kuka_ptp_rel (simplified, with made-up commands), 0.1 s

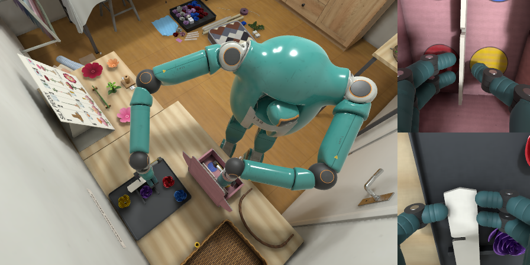R joints 57 69 -64 78 85 -71 -37, 479 -426 12, 0 1 -100, 54 84 1, 27, tips 0 -24 129, 12 19 130, -12 20 130. L joints 81 13 -78 81 69 -81 52, 404 -96 32, 6 -3 -100, -84 54 -7, 17, tips 0 17 145, 12 -17 146, -12 -16 146. Torso joints 483. Base. Camera 674 -187 1050, -43 -8 -90, -32 94 7

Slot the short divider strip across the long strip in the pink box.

R: PTP_REL {A1 0.12, A2 -0.05, A3 0.04, A4 -0.18, A5 0.06, A6 -0.13, A7 -0.12}
R: GRIP(12.1)
L: PTP_REL {A1 0.50, A2 0.26, A3 0.52, A4 0.45, A5 0.46, A6 -0.64, A7 0.09}
L: GRIP(17.4)
